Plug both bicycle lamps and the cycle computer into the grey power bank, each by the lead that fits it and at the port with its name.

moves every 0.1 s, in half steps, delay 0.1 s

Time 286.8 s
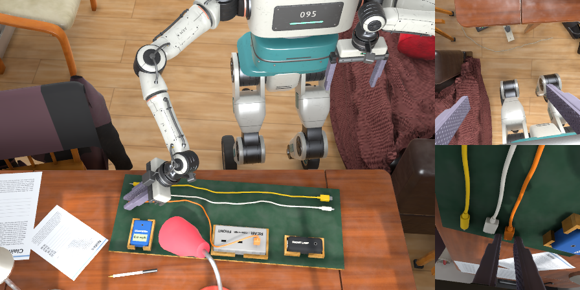C554 R427830434430571490515500401020e449750503 L596779508500600500400500490128e670725516

R501502488
R506500495
R512500501
R518500504
R524500503
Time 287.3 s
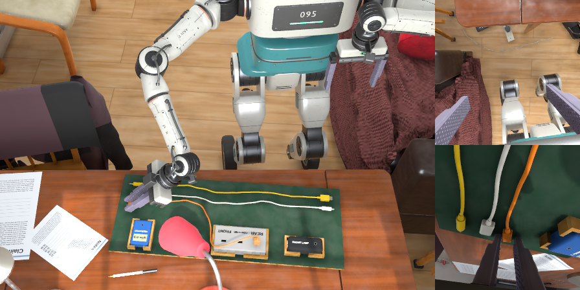C554 R428831433430571490515500401020e450750502 L596779508500600500400500490128e670725516

R517500502
hold
hold
R500500500500500500479
hold
hold
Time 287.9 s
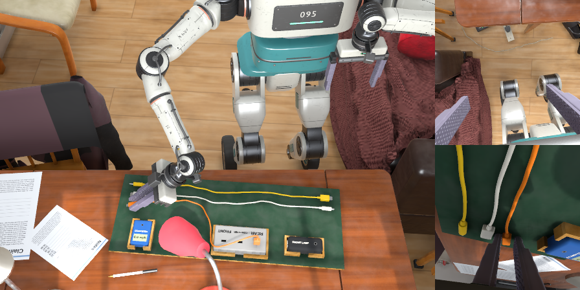C554 R431831433430571490515500401013e450750502 L596779508500600500400500490128e670725516

hold
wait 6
R505492502
R510480502
R514462502
R520450503499502498500
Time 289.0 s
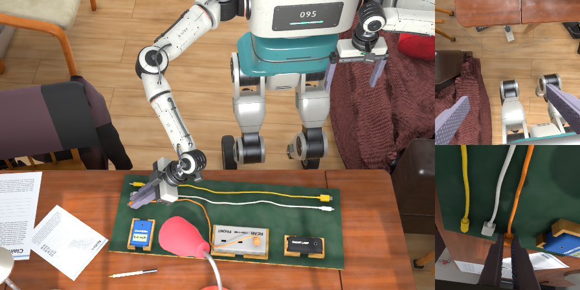C554 R433826433430571489515500401013e450749502 L596779508500600500400500490128e670725516

R527446499494508492500
R529450496486516487500
R530460489480524479500
R530472484474530471500e493482504
R530480480469536467500
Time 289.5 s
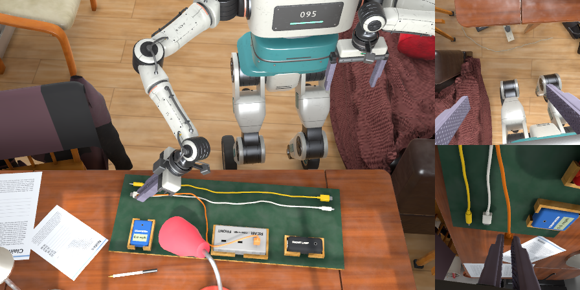C554 R441814431441580489496484401013e448743504 L596779508500600500400500490128e670725516

R531484477465538464500
R532486474464538462500
R530486475464538462500
R532484474465538464500
R531486473467540463500
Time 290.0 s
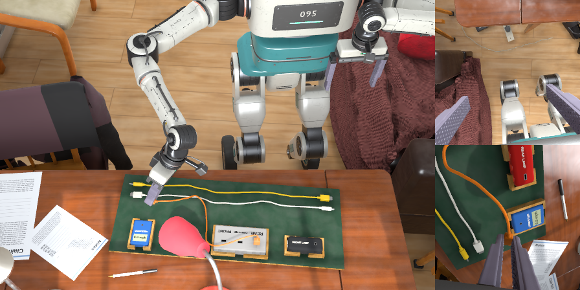C554 R449810425463591479457464417013e444743507 L596779508500600500400500490128e670725516

R529488474466540461500
R528492472464538462500
R528494472464538462500
R528496472464540462500
R528496472464540462500
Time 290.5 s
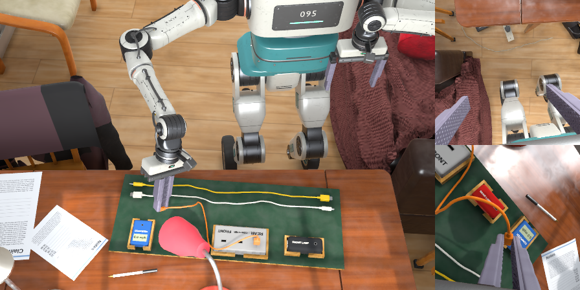C554 R457808418485590459418465454013e439745514 L596779508500600500400500490128e670725516

R528496472465538464500
R525494471465538464500e485508524
R524498472467538463500e488504520
R519506476472532467500e493512513
R516516483476526476500
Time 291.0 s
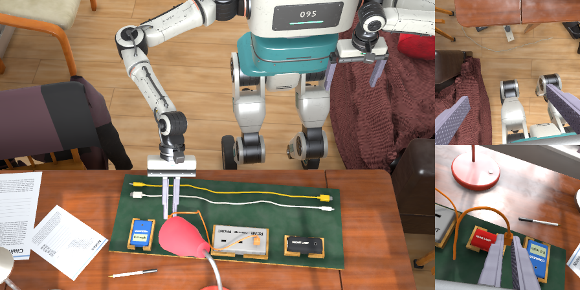C554 R464807410495576436401489495013e434748520 L596779508500600500401500490128e670725516

R510528488484518483500
R505538493491510491500
R503542496495504496500
R502540499
R500530500
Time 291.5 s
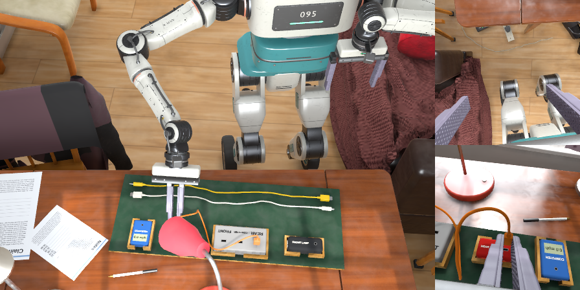C554 R466817408495570428400500507013e435753521 L596779508500600500400500490128e670725516

R500520500
hold
hold
hold
hold
R500504500
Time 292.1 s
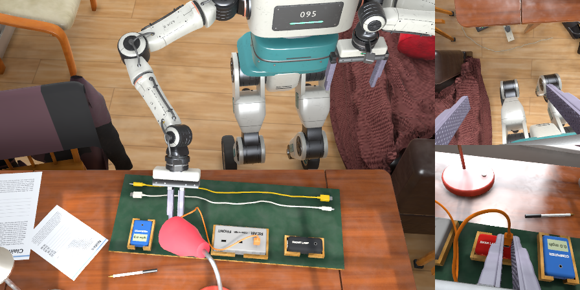C554 R466820408495570429400500507013e435754520 L596779508500600500400500490128e670725516

R498508501
R498510501502502499500
R500508500
R500508500
R498510501
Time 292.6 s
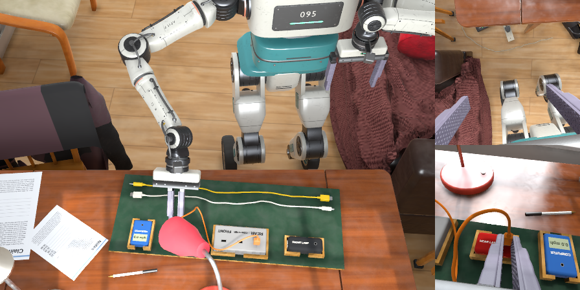C554 R466821408495570429400500508013e435755520 L596779508500600500400500490128e670725516

R499514503503500501500
R499520503
R500526504504500500500
R498532505506500499500
R499538507509500500500
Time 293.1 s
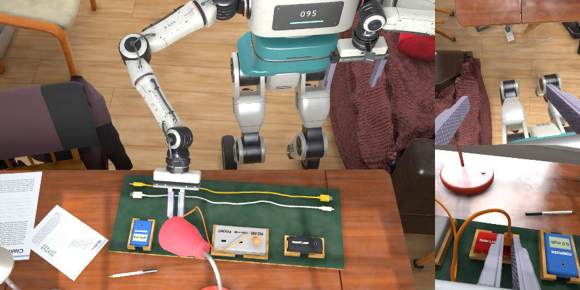C554 R466822408495570428400501508013e436755520 L596779508500600500400500490128e670725516

R500542509
R500538509509500500500
R500536509
R499528507
R498518505507500501500
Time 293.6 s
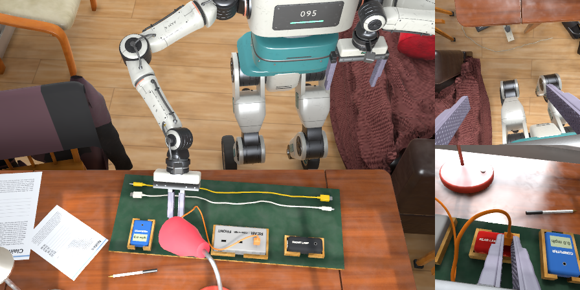C554 R466823408495570429400501508013e436756520 L596779508500600500400500490128e670725516

R499508503504500500500
R499500503503500501500
R498496501
R500494500500500500500
R500494500
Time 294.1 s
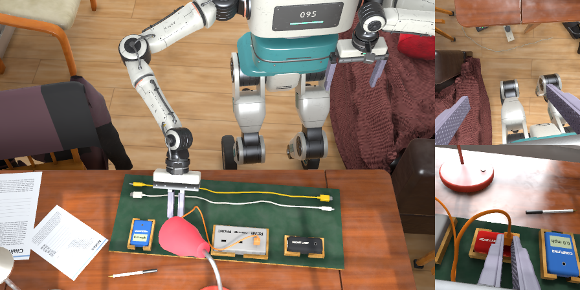C554 R466823408495571429400500508013e436756520 L596779508500600500401500490128e670725516

hold
hold
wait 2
R500502500
R500504500500500500510
R500504500500500500509
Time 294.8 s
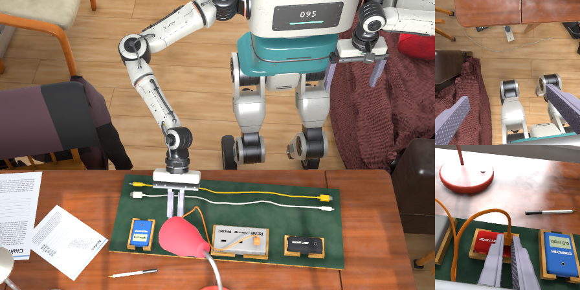C554 R466823408495570429400500508013e436756520 L596779508500600500400500490128e670725516

hold
hold
R501498502
R501492506
R500482513
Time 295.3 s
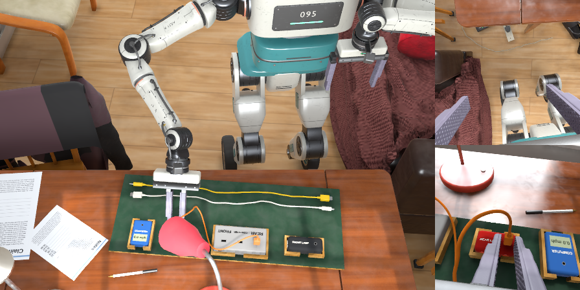C554 R466823408495570429400500508022e436756520 L596779508500600500400500490128e670725516

R500468522
R502458530501498502500
R502456538508492507500e484472522
R498460539514486513503e487470518
R492472536522480520500
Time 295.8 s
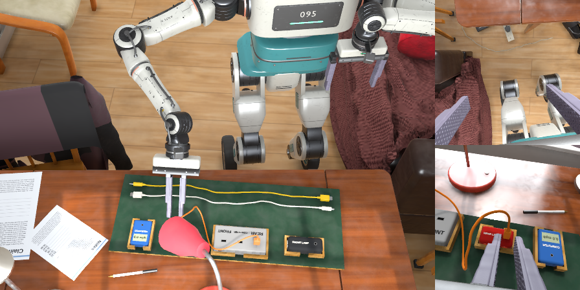C554 R466811417495573432400495502022e431749526 L596779508500600500401500490128e670725516

R488486533531472524504
R488492529536466531500
R485496528538464534500
R483498527538464534500
R481498528541464535500
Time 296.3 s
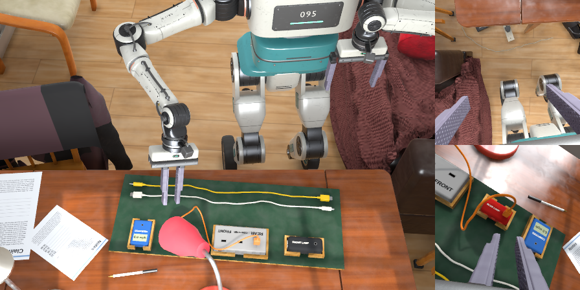C554 R462809425488589457410472467026e434746520 L596779508500600500401500490128e670725516

R480498526541462535500
R480498526539462536500
R478500527539464536500
R477500525538464534500
R477502525538462534500e531488464
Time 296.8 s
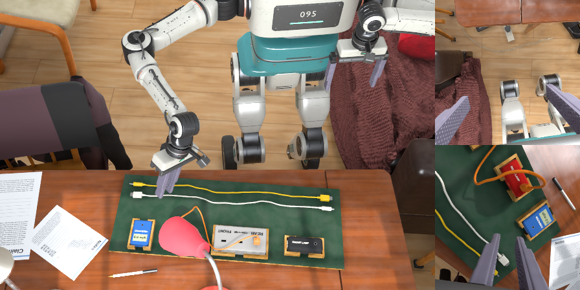C554 R456809433468593484440467427026e442743509 L596779508500600500400500490128e670725516

R477504525539462536500e532488465 Le500496500
R476504524539464536500
R475504522538464534500
R477504521537464532500
R478506518535468532500
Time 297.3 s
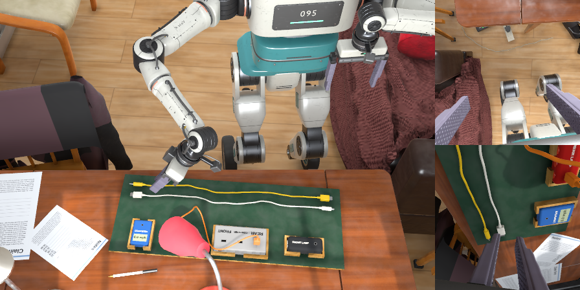C554 R450810438444583499475482405026e449742503 L596779508500600500400500490128e670725516

R478516514527474526500
R476526510521480518500
R473538509512488510500
R475544504505496504500
R476544501
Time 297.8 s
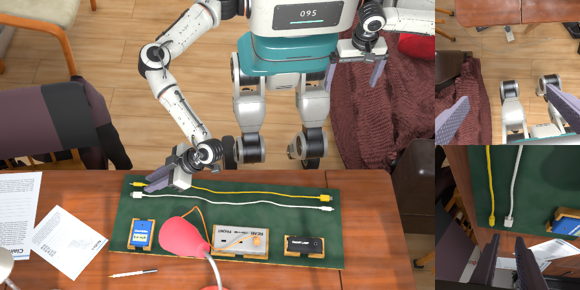C554 R443818442429570503496500400026e452746500 L596779508500600500400500490128e670725516

R480540501
R487530500
R491518500
R497508499500498500500
hold
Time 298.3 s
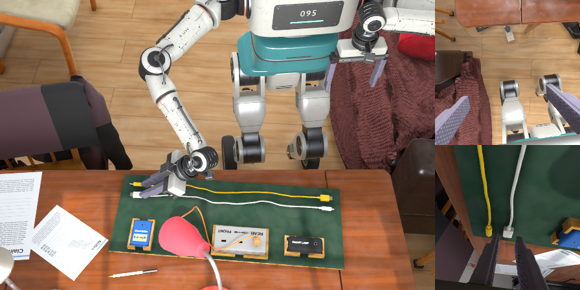C554 R440824442429570503496500400026e452749500 L596779508500600500401500490128e670725516

hold
R496504500
R491508500
R488514502501500497500
R485516501
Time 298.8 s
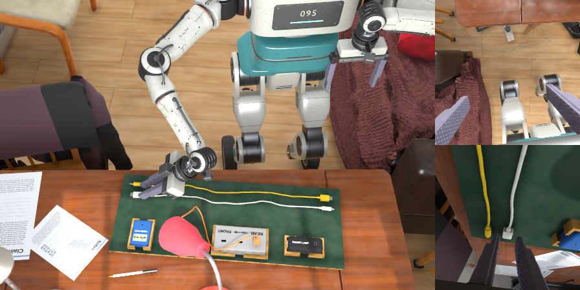C554 R438826442429571502497500400026e452750501 L596779508500600500401500490128e670725516

R483518502
R484518499
R487514500
R491510500e501498497
hold
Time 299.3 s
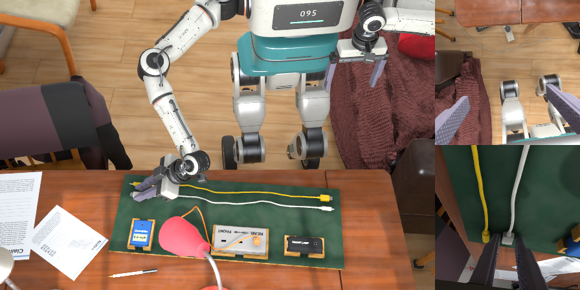C554 R434830442430571503496500400026e451751501 L596779508500600500401500490128e670725516

hold
R500500500
R498500501500500500474
hold
R500500500
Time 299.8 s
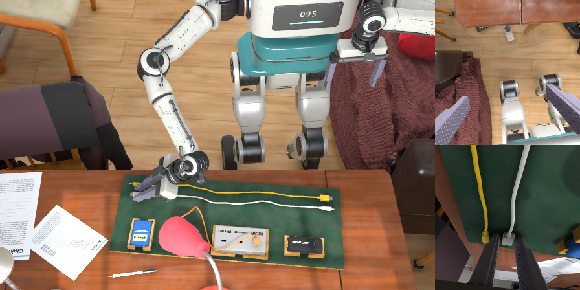C554 R434830442430571503496500400026e451751501 L596779508500600500400500490128e670725516

hold
hold
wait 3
R504490500
R509478500
R517462498
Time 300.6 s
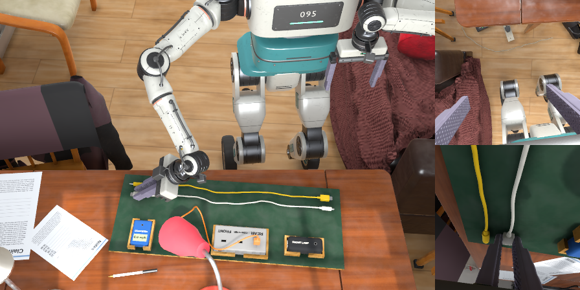C554 R435829442430571503497500400017e451750501 L596779508500600500400500490128e670725516

R525450496496504497500
R537444492491510491500
R546446485484516486500
R555456476475524479500
R564468467469532471500
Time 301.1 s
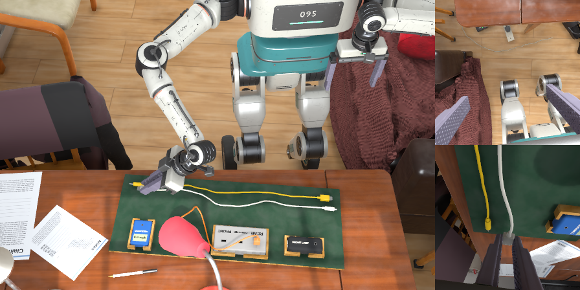C554 R442817440434575502490493401017e450745501 L596779508500600500401500490128e670725516

R567476460462536466500
R569478459459538465500e495490503
R569478459459538465500e494490505
R572478456458538463500e492492506
R569482455458540463500e489502508
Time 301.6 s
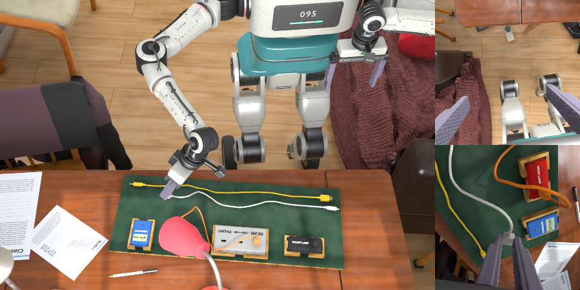C554 R463809429462592488448468420017e450742502 L596779508500600500400500490128e670725516

R566484454458540463500
R568490453458538463500
R568494453458538463500
R566496454458540463500
R564496453458540463500
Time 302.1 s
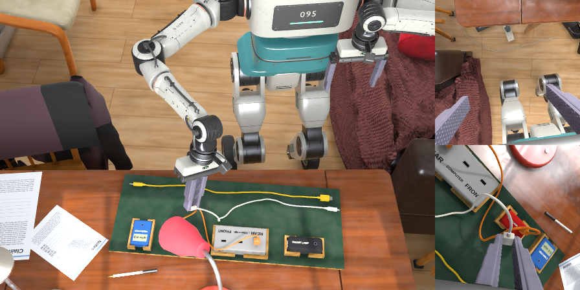C554 R480806417484592464416468456017e448745503 L596779508500600500400500490128e670725516

R564496453458538463500
R562498454459536465500
R554504461463532468500
R544514468470528473500e512526494
R530526480479520482500
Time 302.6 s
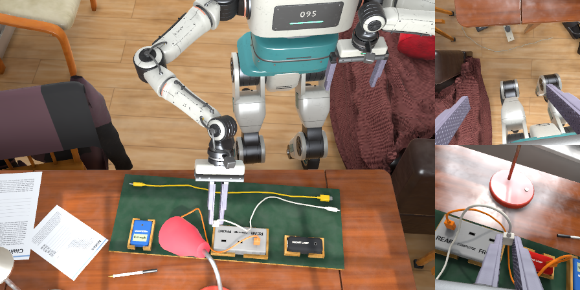C554 R497805405494576436401490497017e449752503 L596779508500600500401500490128e670725516

R519538488488512490500
R506544495495504496500
R501542497
R498532501
R498520501
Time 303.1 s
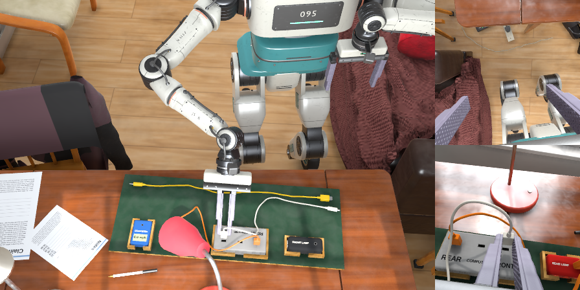C554 R502816402494570429400500507017e452759502 L596779508500600500400500490128e670725516

R500510500
hold
hold
hold
hold
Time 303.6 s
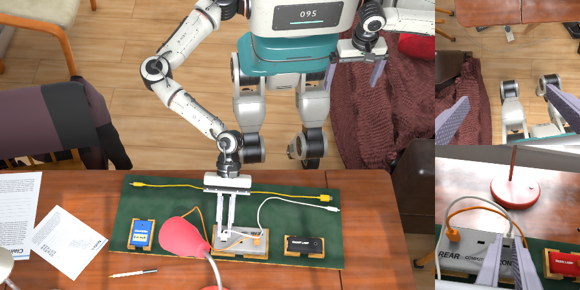C554 R501818402494570429400499508017e452760502 L596779508500600500401500490128e670725516

R498502501499502498500
R498506501
R498508501
R500508500
R501510502
R501512502
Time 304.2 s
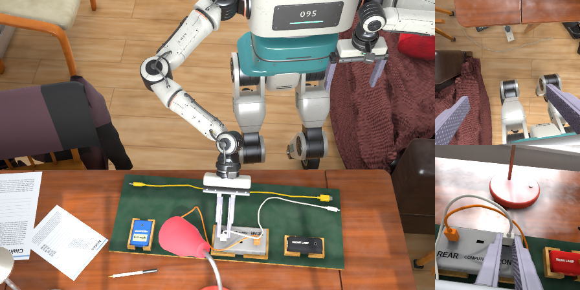C554 R501819402494570428400500508017e452761503 L596779508500600500401500490128e670725516

R501514502502500499500
R500520504504500500500
R500526504506500499500
R501530506
R499536507509500500500
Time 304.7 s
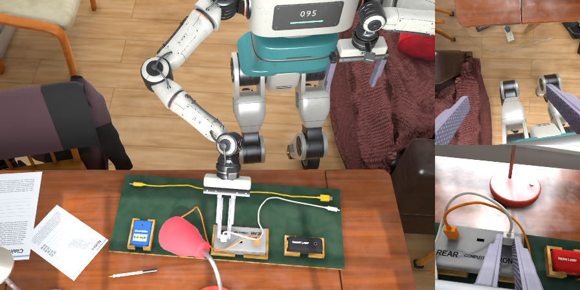C554 R501821402494569428400501508017e453762503 L596779508500600500400500490128e670725516

R500538509
hold
hold
R499526507
R498516505506500499500e499492498
